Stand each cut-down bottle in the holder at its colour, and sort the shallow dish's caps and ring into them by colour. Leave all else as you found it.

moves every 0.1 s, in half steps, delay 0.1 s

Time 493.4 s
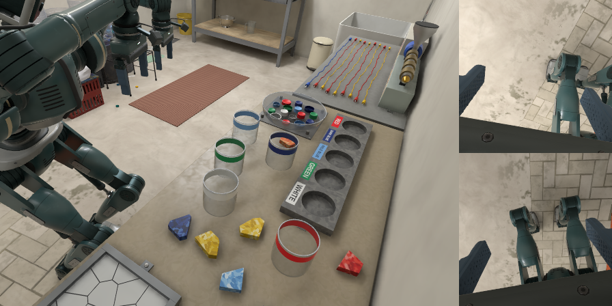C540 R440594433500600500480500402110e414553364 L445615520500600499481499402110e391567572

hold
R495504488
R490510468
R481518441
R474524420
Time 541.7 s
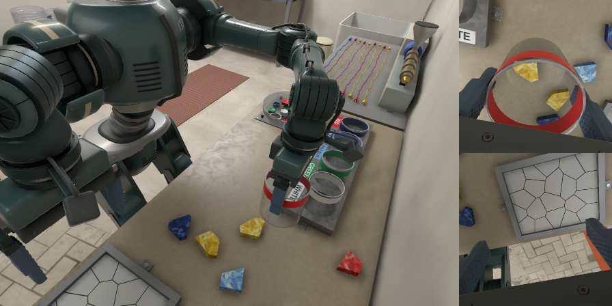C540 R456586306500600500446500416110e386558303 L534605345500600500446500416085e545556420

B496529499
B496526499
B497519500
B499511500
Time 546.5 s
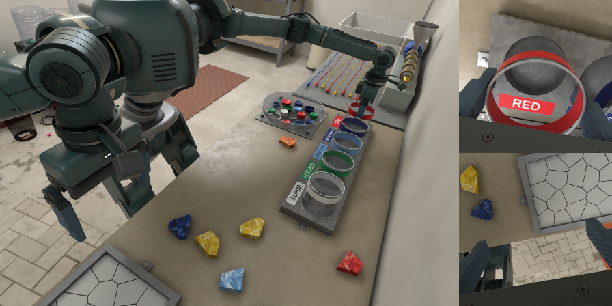C540 R461586317500600500446500416110e391558314 L629633464500600500445500416085e564568501

L500508500
L500502500
hold
hold
L500500500500498500509
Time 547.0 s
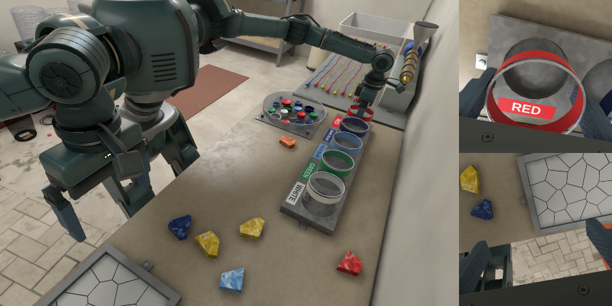C540 R461586317500600500446500416110e391558314 L629634464500600500445500416085e564568500

hold
L500500500500500500500
hold
L500496500
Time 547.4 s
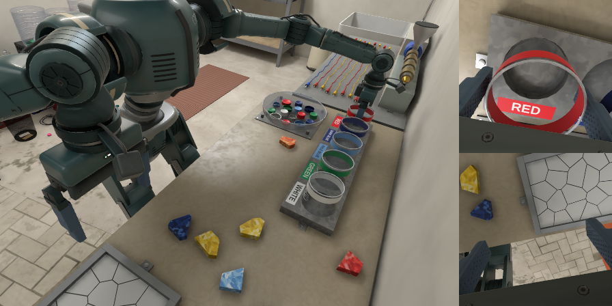C540 R461586317500600500446500416110e391558314 L629634464500600500446500416094e564568500

L500480500
L498456500
L492432503
L485418510
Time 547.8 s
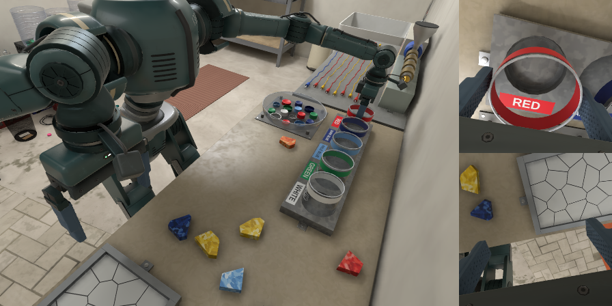C540 R461586317500600500446500416110e391558314 L629627464500600500446500416094e563565502

L459436525500502500500
L432466542500502502460e462484587
L419496549500502502460e452490592
L417518550500502502460
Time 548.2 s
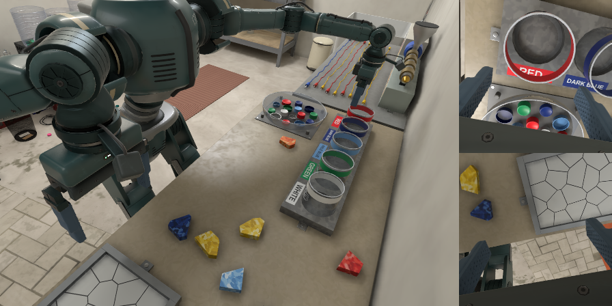C540 R461586317500600500446500416110e391558314 L619615471500600500445500416090e556561518

L421540547500502502460
L428556542500502502460
L438572535500502500500
L451576530500504500500
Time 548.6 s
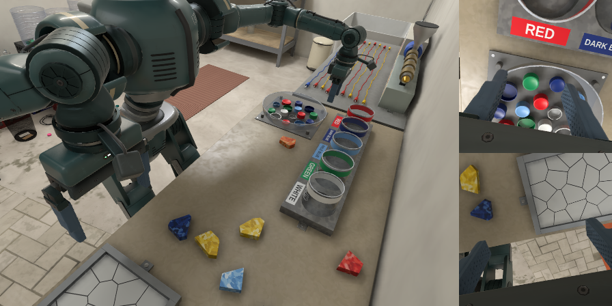C540 R461586317500600500446500416110e391557314 L602625480500600500444500417054e545563532

L464566522
L477548513
L489526505
hold
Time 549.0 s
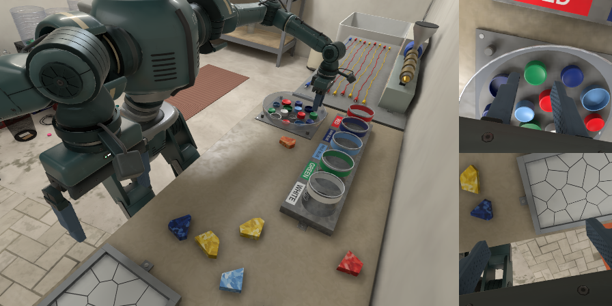C540 R461586317500600500446500416110e391557314 L595637485500600500442500418036e542564536

hold
hold
L502528500
L504552500
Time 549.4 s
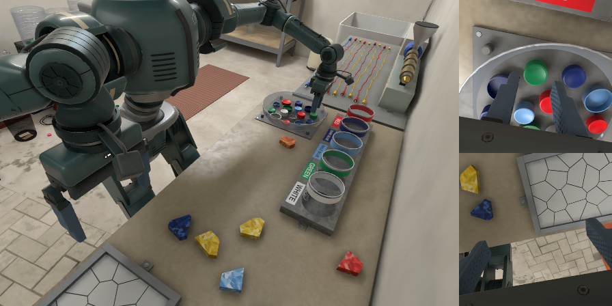C540 R461586317500600500446500416110e391557314 L595640485500600500442500418036e543564535

L504544500
L502522498
L500508500
hold
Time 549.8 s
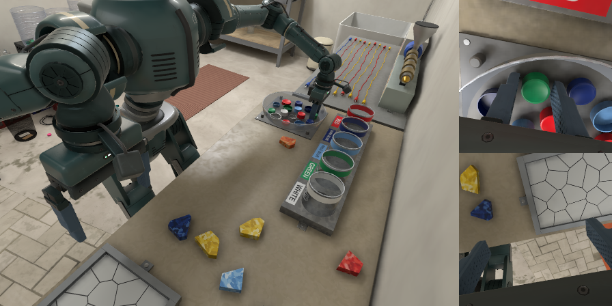C540 R461586317500600500446500416110e391557314 L595646484500600500442500418036e544566534

L500500500500502500490
hold
L500500500500500500500
hold
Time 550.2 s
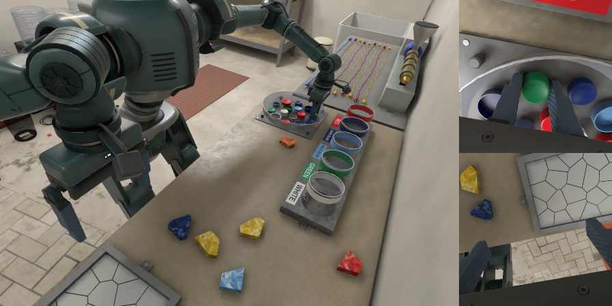C540 R461586317500600500446500416110e391557314 L595646484500600500442500419029e544566534

L500496500
L500480500500500500497
L500466500500500500497
L500474500
hold
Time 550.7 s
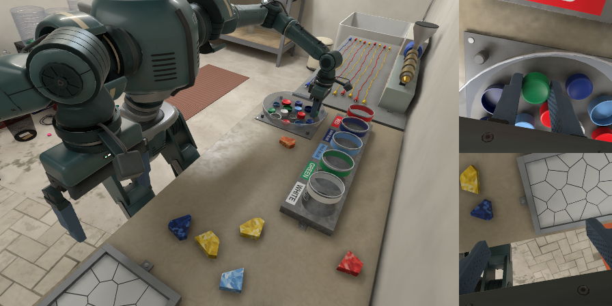C540 R461586317500600500446500416110e391557314 L596642485500600500442500419029e543565535

hold
hold
L500476498
L497450492
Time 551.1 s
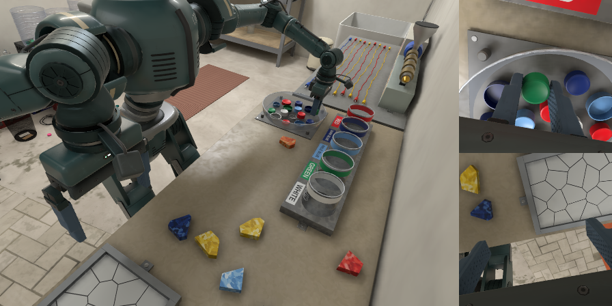C540 R461586317500600500446500416110e391557314 L596639484500600500442500419029e543564535

L486438465
L474440434500498502500
L470454413
L467466403500496500500e538498461
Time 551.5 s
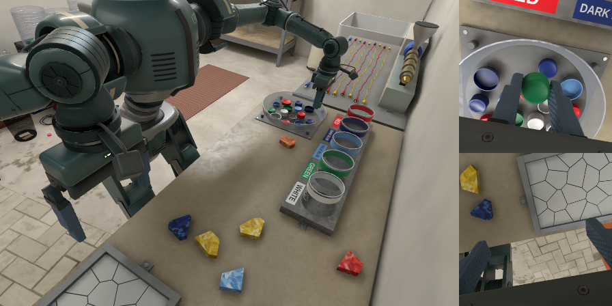C540 R461586317500600500446500416110e391557314 L591627472500600500443500418029e546564532

L465472401e541496453
L465472401500498500500e542498447
L464474399500498500500e543500439
L467474401500496500500e543496433
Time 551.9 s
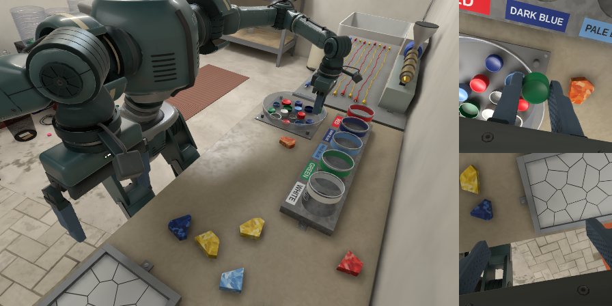C540 R461586317500600500446500416110e391558314 L583621450500600500445500417029e555563520

L470474397
L478476396500498500500
L492480392
L504484393500496500500
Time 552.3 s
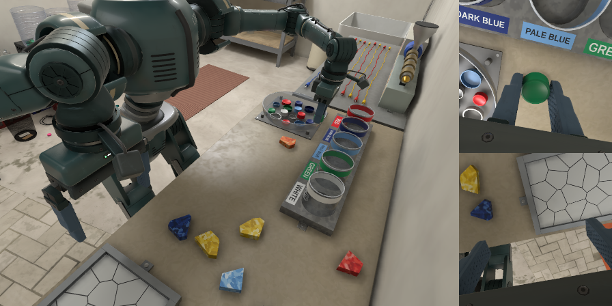C540 R461586317500600500446500416110e391558314 L578616427500600500446500416029e564562501

L512488394
L520492393498498500500
L524502395498498500500
L521516405498496500500
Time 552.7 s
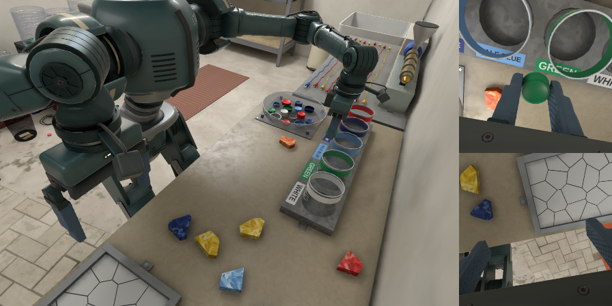C540 R461586317500600500446500416110e391558314 L582614404499600500448500414029e567562478

L516546430e496510428
L511572458500498498500e493526458
L508584483e494540481
L504590496e495540491
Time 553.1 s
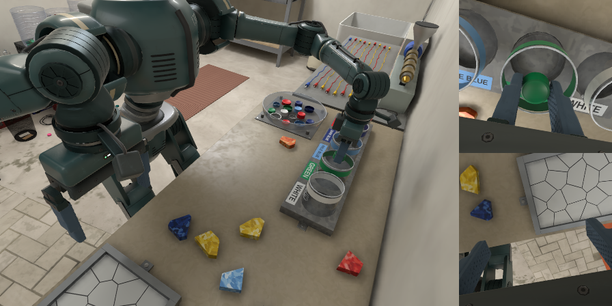C540 R461586317500600500446500416110e391557314 L584628393500600500450500413029e566568466

L502578502
L500556502498500500507
L500532502
L500510500
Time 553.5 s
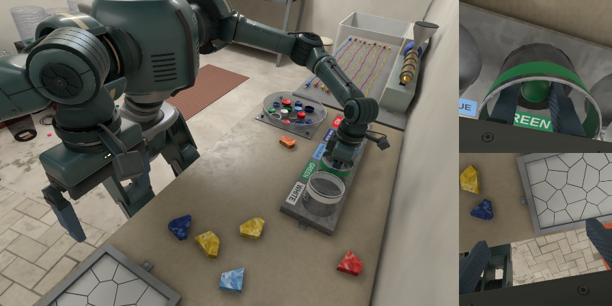C540 R461586317500600500446500416110e391558314 L584641394499600500450499413036e565574466

hold
hold
hold
hold
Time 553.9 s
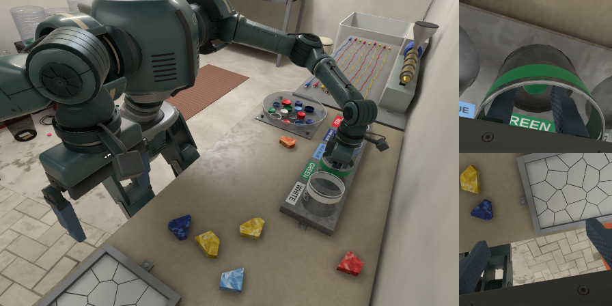C540 R461586317500600500446500416110e391558314 L584641393500600500450499413036e565574466

L500474500
L500446500
L500418500
L499404506
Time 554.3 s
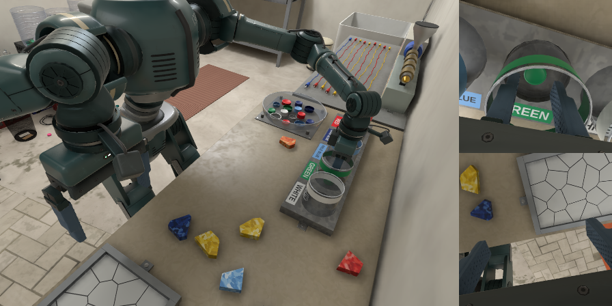C540 R461586317500600500446500416110e391558314 L584630393500600499450499413036e566569467

L492410533e508454537
L485432566500498500500
L480462591500496500500
L478490603
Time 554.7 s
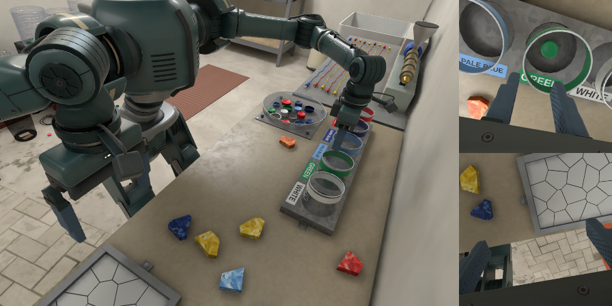C540 R461586317500600500446500416110e391558314 L582615406500600499451499413036e567562481

L480508609502496502500
L484516608
L492524608500496502500
L502528606500496500500
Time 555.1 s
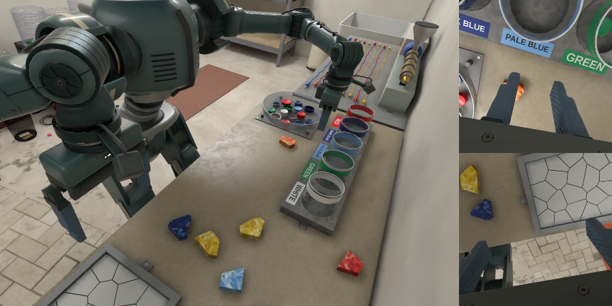C540 R461586317500600500446500416110e391558314 L579618429500600499454499411036e563564504

L512530603e462496589
L519532600502496502500
L527536600
L529538597500496500500
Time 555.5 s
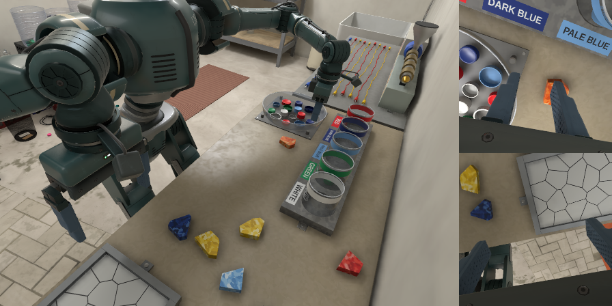C540 R461586317500600500446500416110e391558314 L583625452500600500456500410036e554564522

L529542597
L527544592500496500500
L522544568
L515540543502498500500
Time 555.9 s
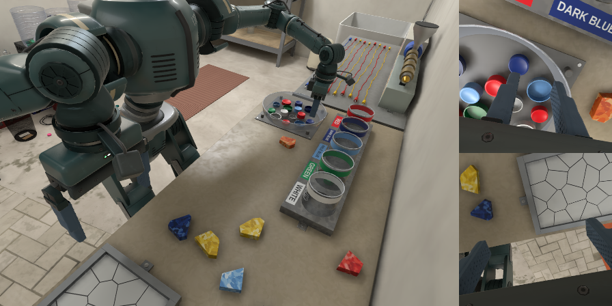C540 R461586317500600500446500416110e391558314 L588634471500600500458499409036e546565532

L506526521502498500500
hold
L500500500
hold
hold
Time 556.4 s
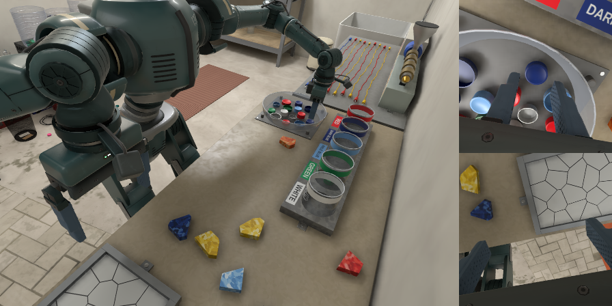C540 R461586317500600500446500416110e391558314 L589638473500600500459500409036e545565532

hold
hold
L500498498
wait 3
L500528500
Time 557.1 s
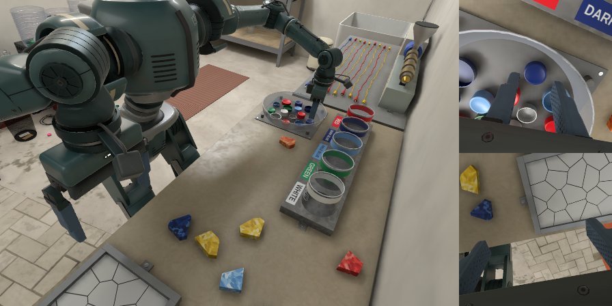C540 R461586317500600500446500416110e391558314 L589637473500600500459500409036e545565532

L502554500
L500546500
L500522500500500498500
L500508500
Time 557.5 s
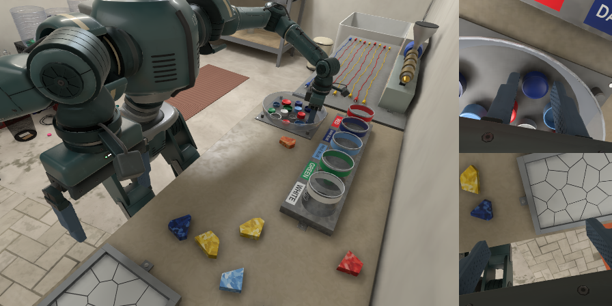C540 R461586317500600500446500416110e391558314 L589646473500600500459500409036e547567531

hold
hold
L500500500500500500489
hold
hold
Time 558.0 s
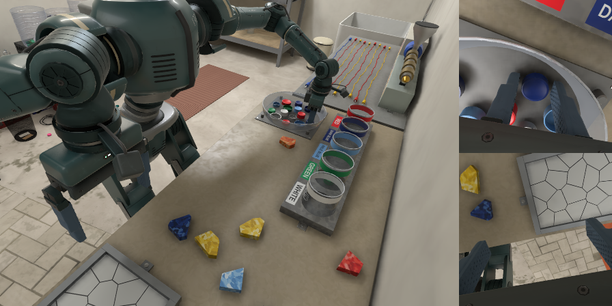C540 R461586317500600500446500416110e391558314 L589646473500600500459500409031e547567531

hold
L500496500
L500480500500500500496
L500466500
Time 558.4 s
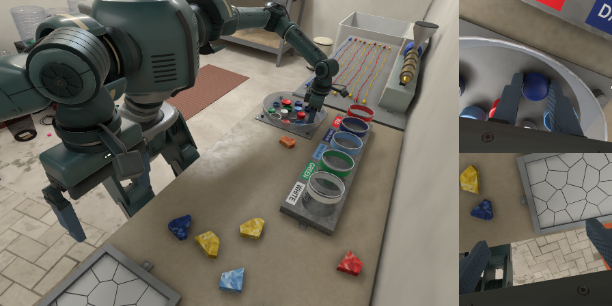C540 R461586317500600500446500416110e391558314 L589646473500600500459500409029e546567531

L500474500
hold
L500500500
hold
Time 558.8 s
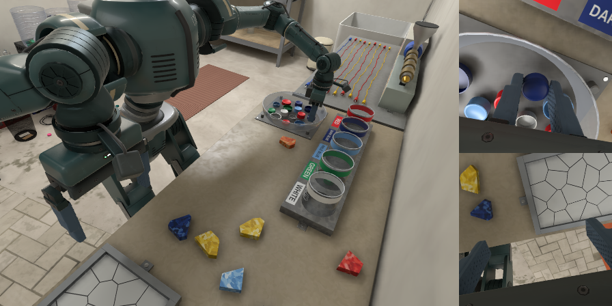C540 R461586317500600500446500416110e391558314 L589641473500600500459500409029e546566532

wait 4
L500500502
hold
hold
hold
L500476500
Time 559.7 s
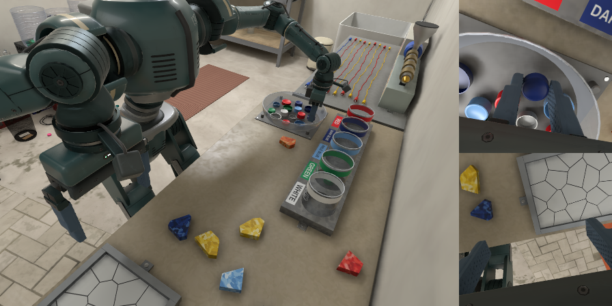C540 R461586317500600500446500416110e391558314 L589641473500600500459500409029e546566532

L502448496
L510424481498508500500
L522414465500516502500e524484477
L536418448500520502500
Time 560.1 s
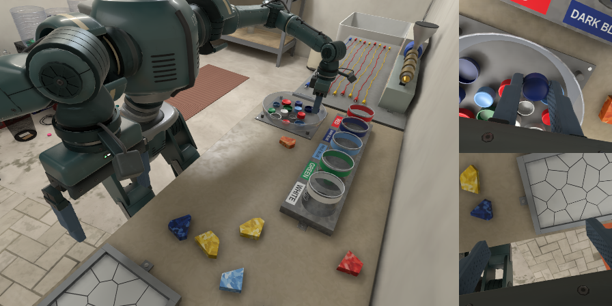C540 R461586317500600500446500416110e391558314 L592626469500600500454500411029e547563530

L547432432500520500500
L556452423500520500500
L561470421500520500500
L567490420500520498500
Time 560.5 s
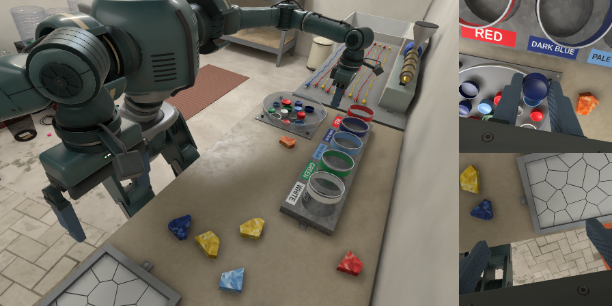C540 R461586317500600500446500416110e391558314 L603615453499600500441499420029e559562514

L566512424500520498500
L548544446500518498500e524510431
L529572469500518498500e511516458
L513586488e504530479
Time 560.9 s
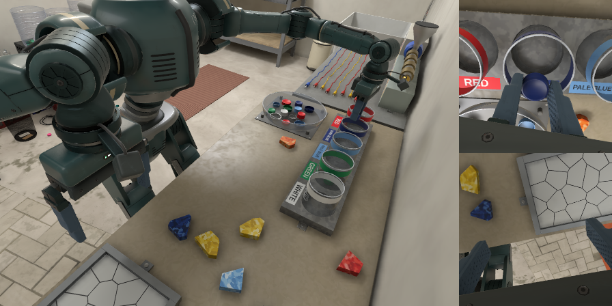C540 R461586317500600500446500416110e391558314 L614623441500600500430500429029e565564498

L504588498e499538490
L502576500e499530492
L500558500500500500510
L500532500500500500507
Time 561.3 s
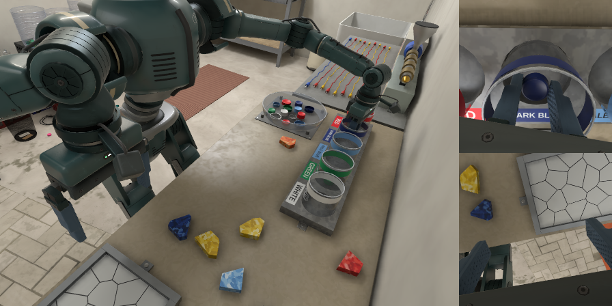C540 R461586317500600500446500416110e391558314 L614639441500600500429500430029e565571496

hold
hold
hold
hold
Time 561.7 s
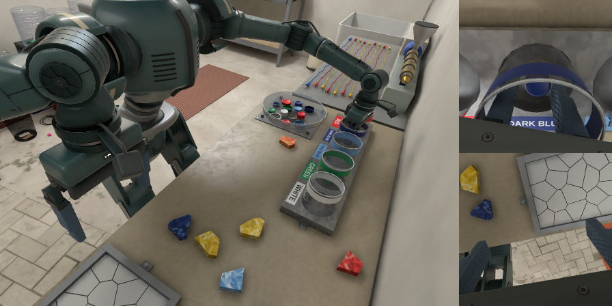C540 R461586317500600500446500416110e391558314 L614641440500600500429500430036e565572496

hold
hold
hold
L500478500
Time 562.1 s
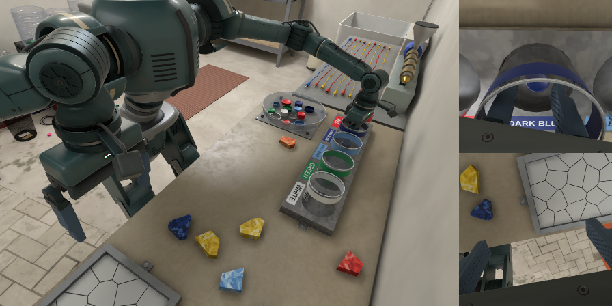C540 R461586317500600500446500416110e391558314 L614641441500600500429500430036e565572496

L500454500
L498428500
L496412502500502500500
L483408512500504500500
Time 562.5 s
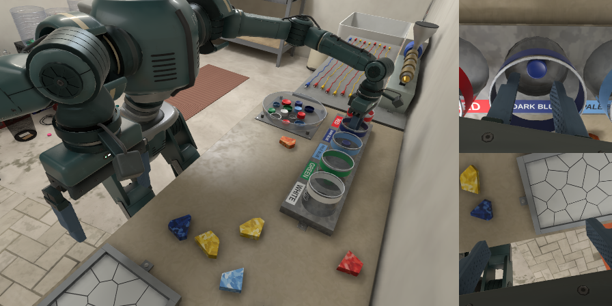C540 R461586317500600500446500416110e391558314 L614627441500600500428500430036e565567498

L466420524500508500510e491466541
L444454543500512500500e478474569
L428488555500516502500
L422514557500518502500
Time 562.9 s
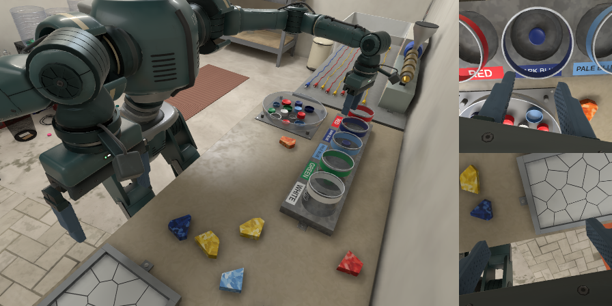C540 R461586317500600500446500416110e391558314 L603615449500600500423500437046e560562512

L424530557500518500500
L428544555500518500500
L433554550500518502500
L439562545500518502500
